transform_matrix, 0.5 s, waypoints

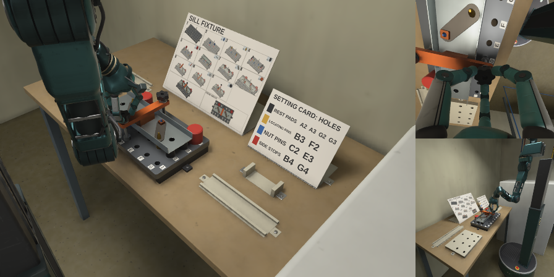R 245 307 145, 1 0 -100, -100 9 -1, 32, tips 0 -24 152, 21 12 152, -22 12 152. Base. Camera -11 -527 776, 42 63 -66, 84 -55 1
matrix: -0.089 -0.996 0.009 0.245 -0.996 0.089 0.001 0.307 -0.002 -0.009 -1.000 0.145; gripper: 0.032; thumb: 0.000 -0.024 0.152; index: 0.021 0.012 0.152; middle: -0.022 0.012 0.152
base: 0.000 0.000 0.000

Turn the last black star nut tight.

matrix: 0.548 -0.836 0.005 0.245 -0.836 -0.548 -0.005 0.306 0.007 -0.002 -1.000 0.145; gripper: 0.045; thumb: 0.000 -0.031 0.152; index: 0.027 0.016 0.152; middle: -0.026 0.015 0.152
